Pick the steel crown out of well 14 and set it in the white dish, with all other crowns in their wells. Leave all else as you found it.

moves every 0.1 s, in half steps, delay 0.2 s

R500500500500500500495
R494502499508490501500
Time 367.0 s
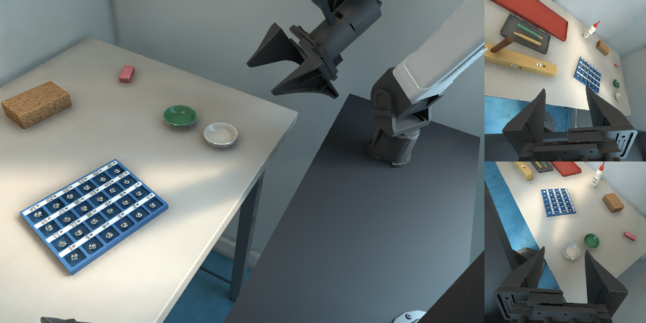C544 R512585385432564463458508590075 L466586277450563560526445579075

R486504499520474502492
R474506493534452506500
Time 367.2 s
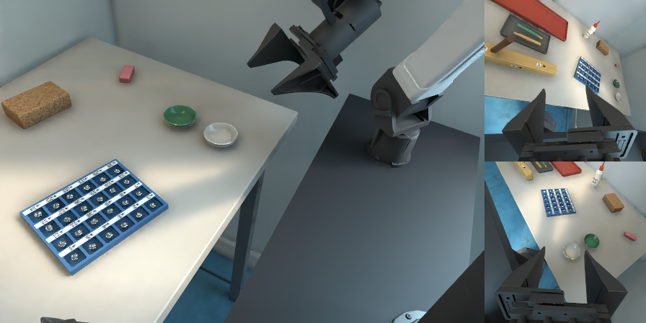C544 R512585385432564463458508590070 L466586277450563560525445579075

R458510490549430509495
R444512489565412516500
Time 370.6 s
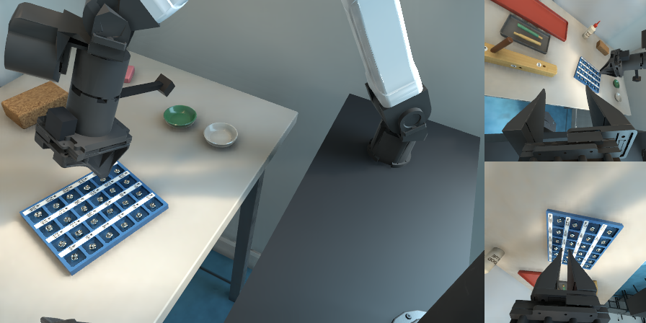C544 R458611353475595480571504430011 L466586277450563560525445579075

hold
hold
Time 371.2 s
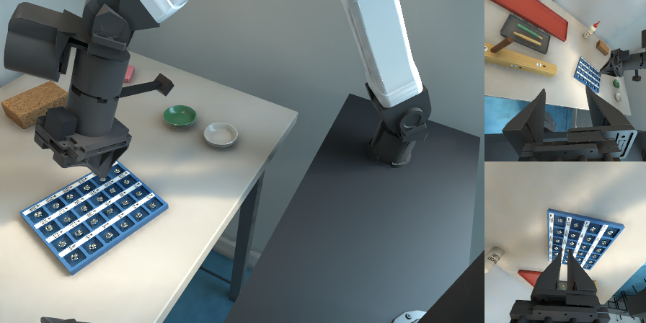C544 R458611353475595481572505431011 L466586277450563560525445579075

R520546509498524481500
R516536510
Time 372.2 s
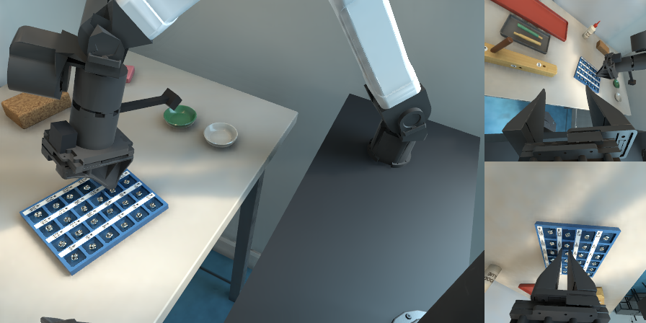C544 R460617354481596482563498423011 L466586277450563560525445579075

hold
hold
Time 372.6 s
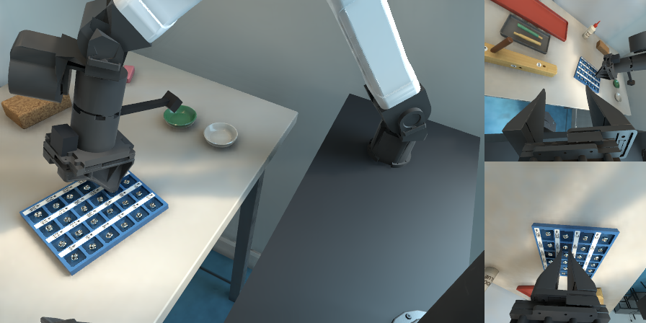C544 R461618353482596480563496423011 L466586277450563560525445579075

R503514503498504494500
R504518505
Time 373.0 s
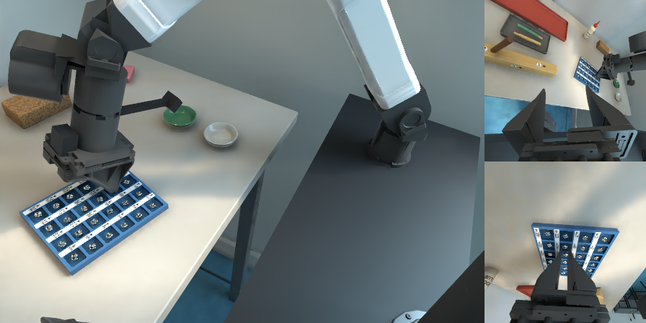C544 R461618353482596480563496423011 L466586277450563560525445579075

R509532505500504490500
R509530505
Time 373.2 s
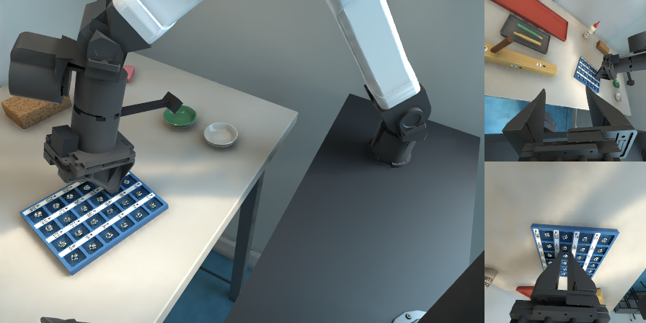C544 R461619353483596480563495423011 L466586277450563560525445579075

R508526504498502491500
hold
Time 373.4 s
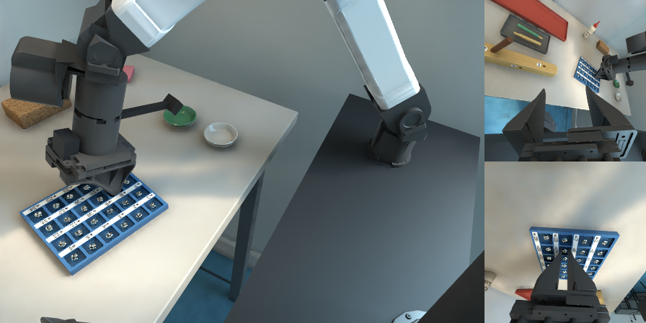C544 R462620354484597480563495422011 L466586277450563560525445579075

hold
R508522504499502493503
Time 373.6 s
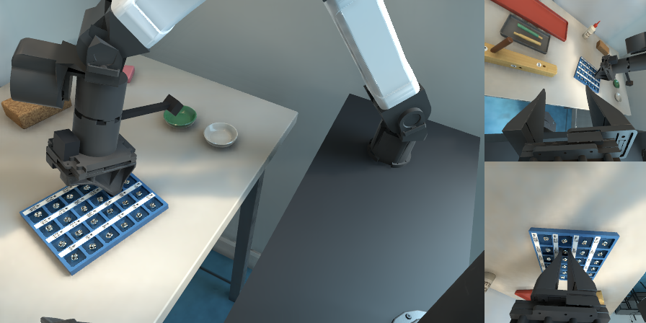C544 R462620354484597480563495422011 L466586277450563560525445579075

hold
R508522504499502493495
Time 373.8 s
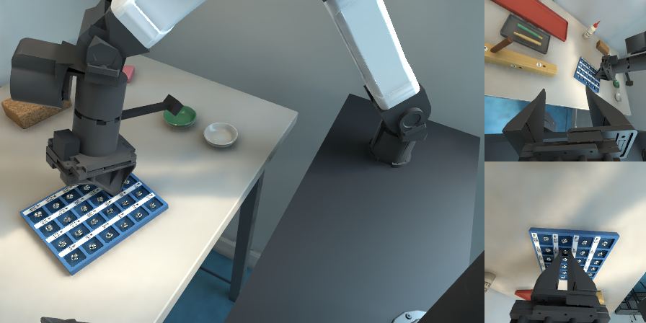C544 R462620354484597480563495422011 L466586277450563560525445579075

hold
hold
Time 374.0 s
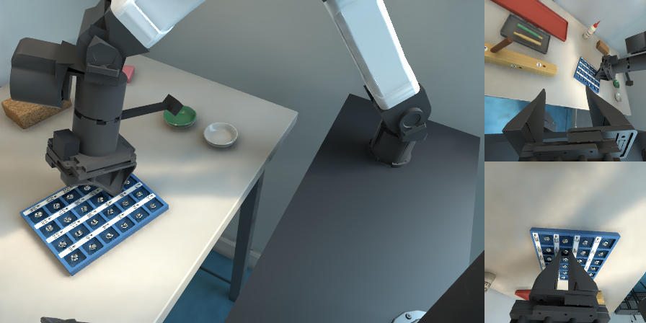C544 R462620354484597480563495422014 L466586277450563560525445579075

R507522505499502493497
hold
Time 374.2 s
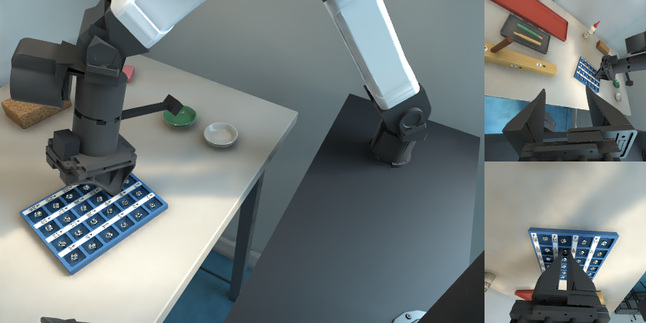C544 R462620354484597480563494422009 L466586277450563560525445579075

hold
R495498504497502500500
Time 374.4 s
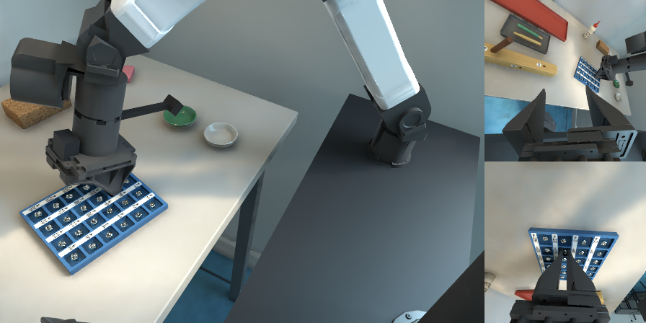C544 R462620354484597480563494422009 L466586277450563560525445579075

R487474503498502507500
R484460503498502510500
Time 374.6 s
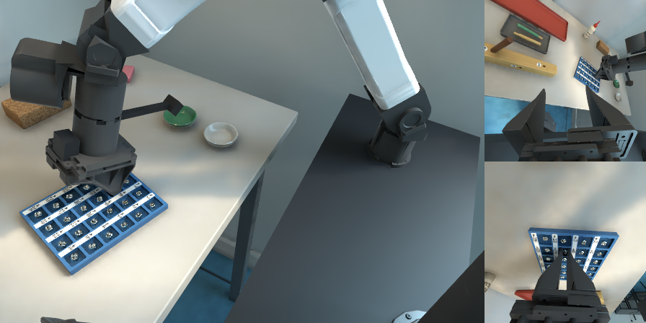C544 R462620354484597480563494422009 L466586277450563560525445579075

R484450503497504513500
R498438510496510517500
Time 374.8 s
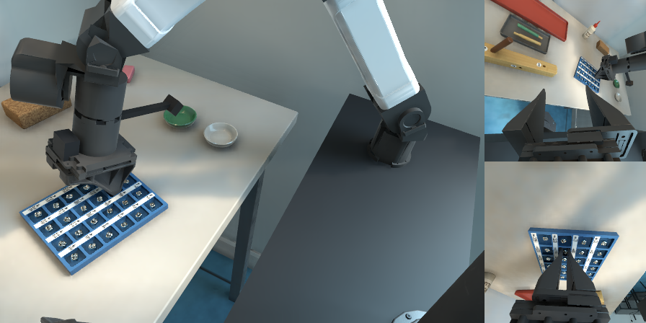C544 R462620353484597480563494422009 L466586277450563560525445579075

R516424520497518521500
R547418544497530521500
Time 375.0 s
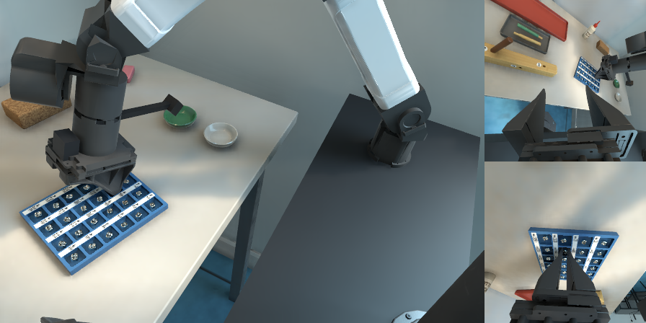C544 R462620353483597480563495422009 L466586277450563560525445579075

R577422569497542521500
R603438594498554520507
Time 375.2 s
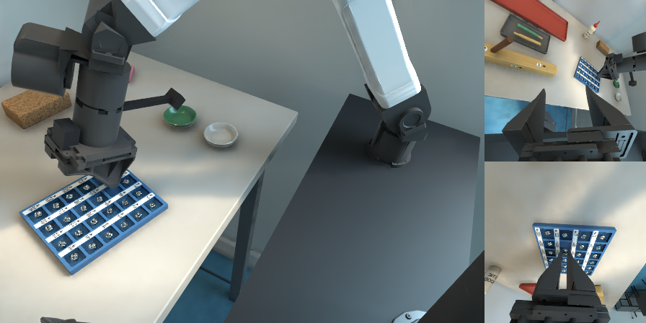C544 R462615354479596479561496421009 L466586277450563560525445579075

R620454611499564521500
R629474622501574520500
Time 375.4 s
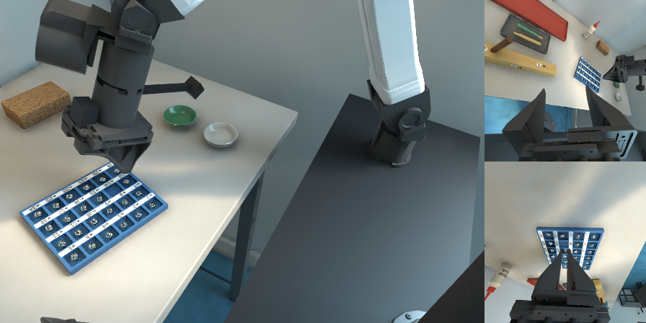C544 R468610358475595480556497417010 L466586277450563560525445579075

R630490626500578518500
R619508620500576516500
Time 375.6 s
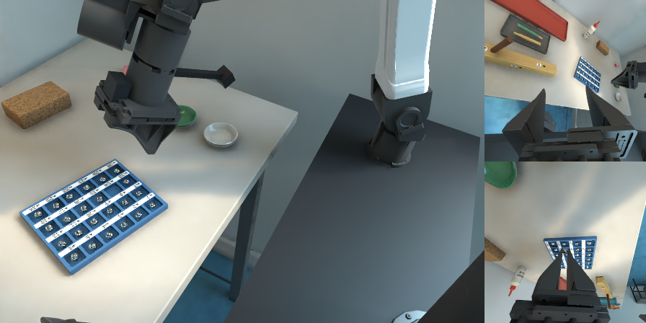C544 R477607365469594483544498410009 L466586277450563560525445579075

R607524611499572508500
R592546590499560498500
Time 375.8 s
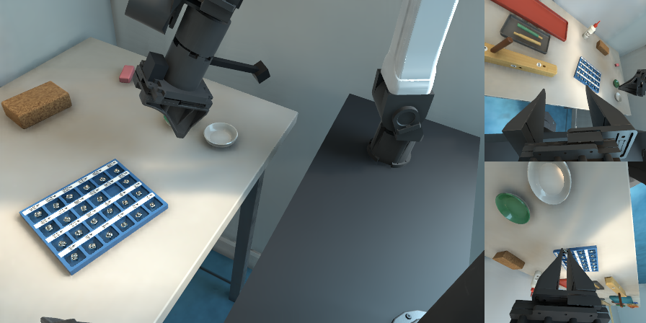C544 R487606373465593489529499404009 L466586277450563560525445579075

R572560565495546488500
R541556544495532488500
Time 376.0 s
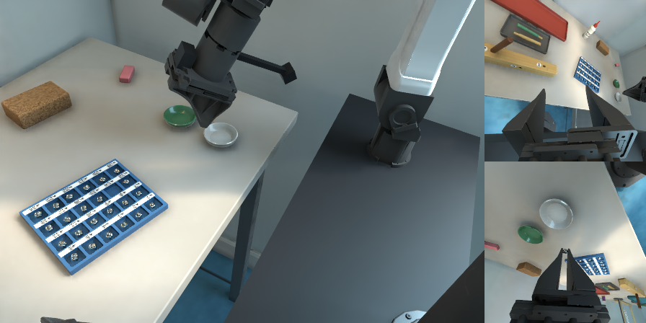C544 R495608381462592494513499401009 L466586277450563560525445579075

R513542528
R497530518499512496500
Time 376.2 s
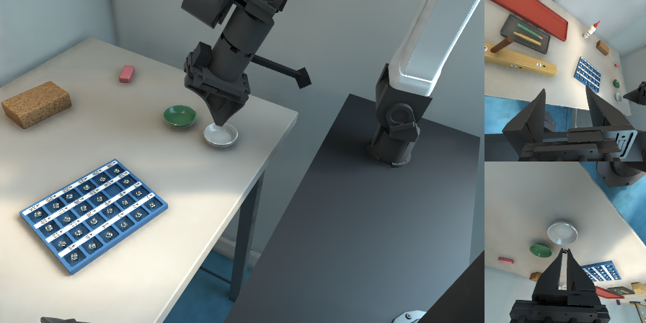C544 R501612386464593497502498400009 L466586277450563560526445579075

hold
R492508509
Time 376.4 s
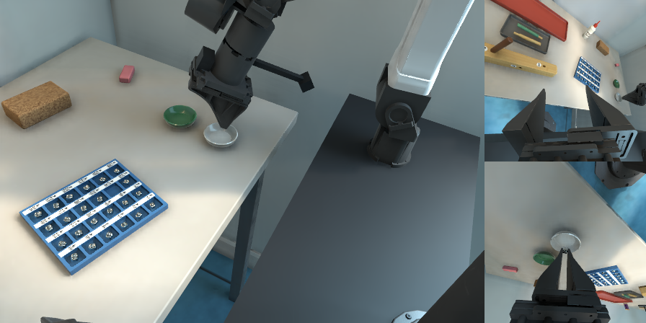C544 R502615387467594498498497400009 L466586277450563560526445579075

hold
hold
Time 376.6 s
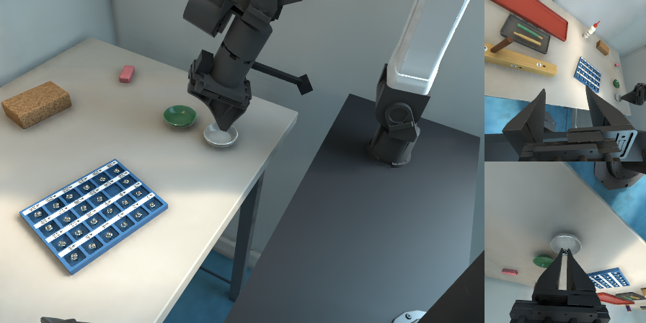C544 R502616388467595497497496400009 L466586277450563560525445579075

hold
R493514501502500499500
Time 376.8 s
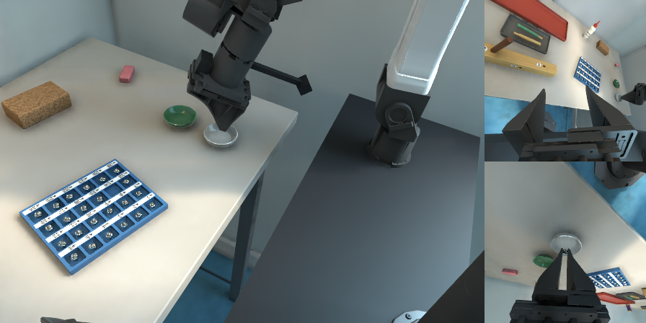C544 R502616388467594498497496400009 L466586277450563560525445579075

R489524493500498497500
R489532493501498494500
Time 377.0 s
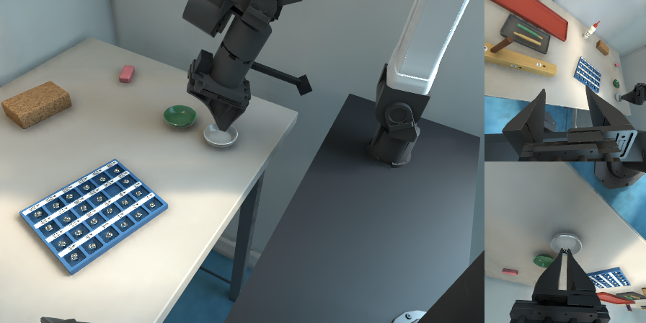C544 R502616388467594498497496400009 L466586277450563560525445579075

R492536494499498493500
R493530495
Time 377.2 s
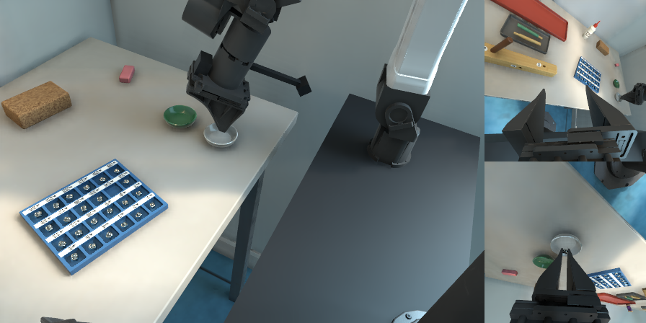C544 R501617387468595497497496400009 L466586277450563560525445579075

R493522498500500497500
R492514499502500499500
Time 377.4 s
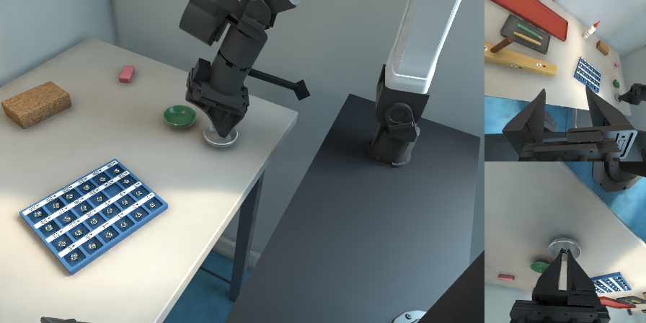C544 R502619387471595496498495400009 L466586277450563560525445579075

hold
hold
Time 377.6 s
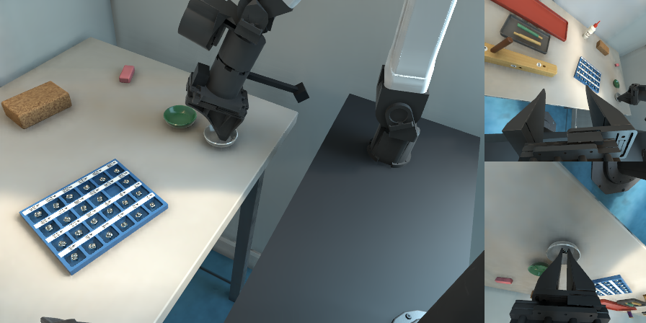C544 R502620386471596496498495400009 L466586277450563560525445579075

R492510499502500499510
R492510499502500499507
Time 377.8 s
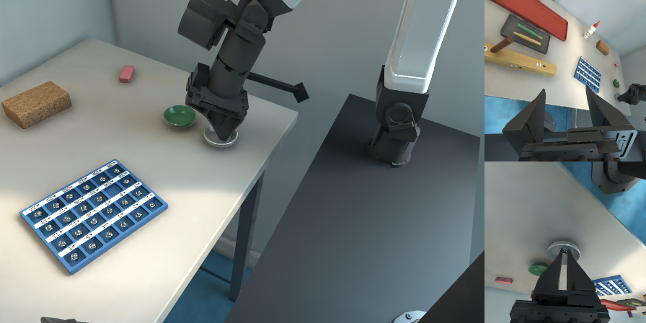C544 R502620386471596496498495400009 L466586277450563560525445579075

hold
hold
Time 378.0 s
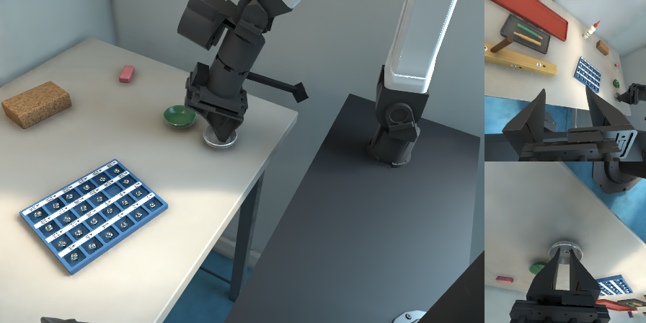C544 R502620387471596497498496400019 L466586277450563560525445579075

R490498500501500504500
R481480502505500512500
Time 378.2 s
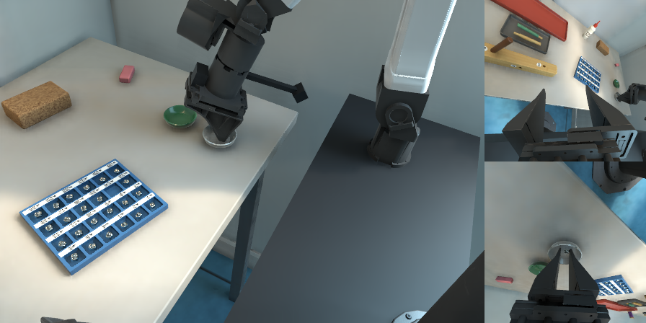C544 R501621387471596497498496400016 L466586277450563560525445579075

R481452505503498510500
R491420508501496502500
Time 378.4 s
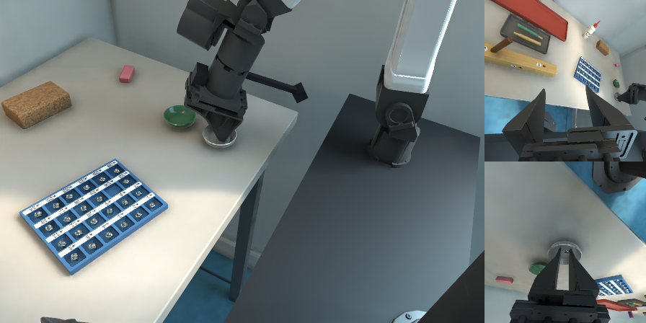C544 R501621387471596497498496400016 L466586277450563560525445579075

R506386508499496496500
R525364508497494490500
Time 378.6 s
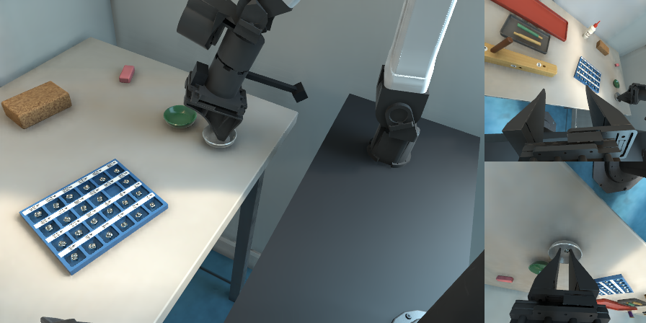C544 R501620387470595497498496400016 L466586277450563560525445579075

R552368504495494488540
R589398492496498485540
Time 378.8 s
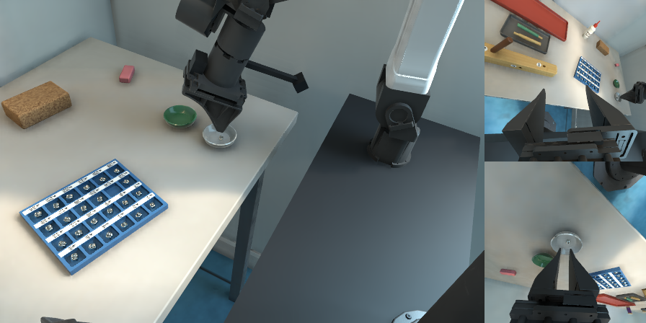C544 R500613388469595497499497400016 L466586277450563560525445579075

R604432485493500485540
R597460480494500487522
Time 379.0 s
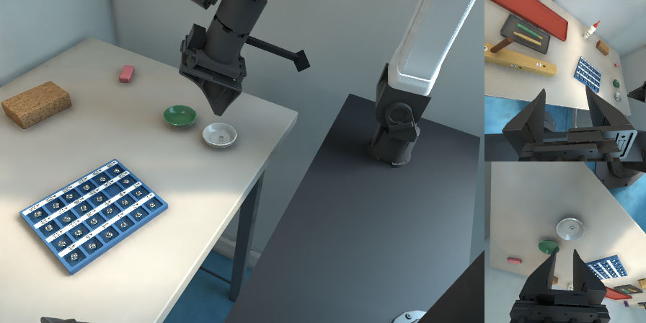C544 R500604389468595498499498400042 L466586277450563560525445579075

R573478482495500491500
hold
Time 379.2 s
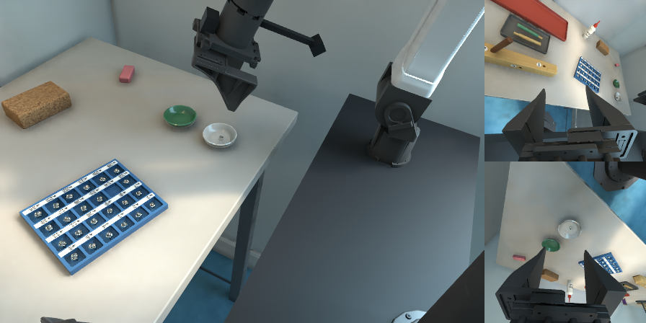C544 R505598389469595498499498400075 L466586277450563560525445579075

hold
hold
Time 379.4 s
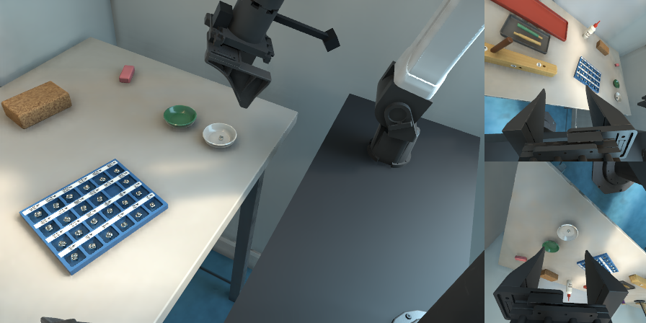C544 R510596388470595498499497400075 L466586277450563560525445579075

R516504494
hold
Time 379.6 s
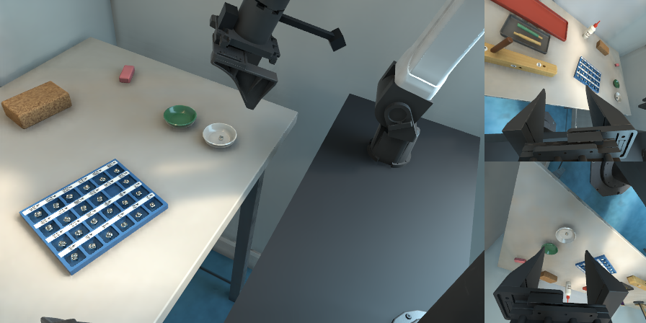C544 R511596387472596497499497400075 L466586277450563560526445579075

hold
R513502497
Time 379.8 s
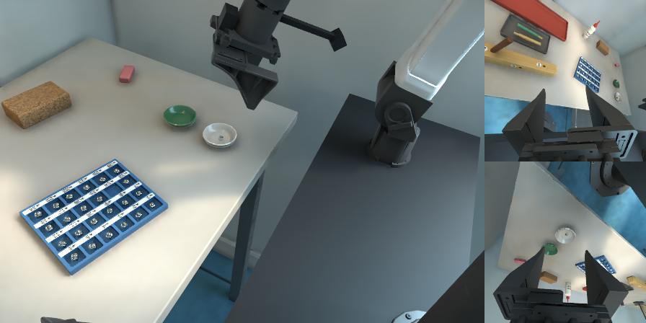C544 R511596387472596497499497400075 L466586277450563560525445579075

hold
hold
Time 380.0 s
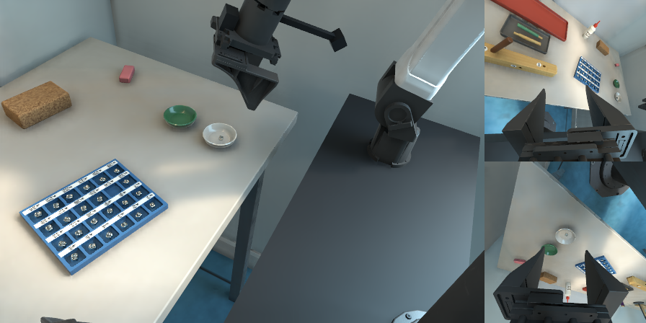C544 R512596387472596497499497400075 L466586277450563560525445579075

hold
hold
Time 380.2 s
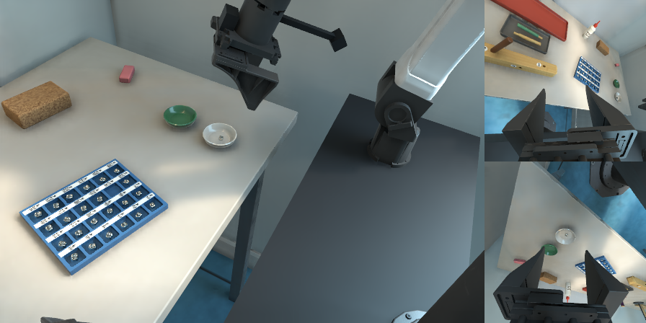C544 R512596387472596497499497400075 L466586277450563560525445579075

hold
hold
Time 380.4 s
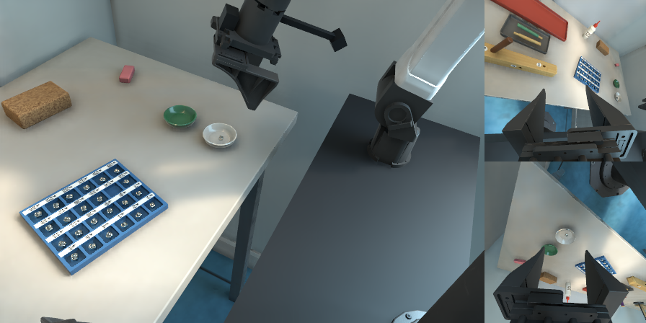C544 R512596387472596497499497400075 L466586277450563560525445579075

hold
hold
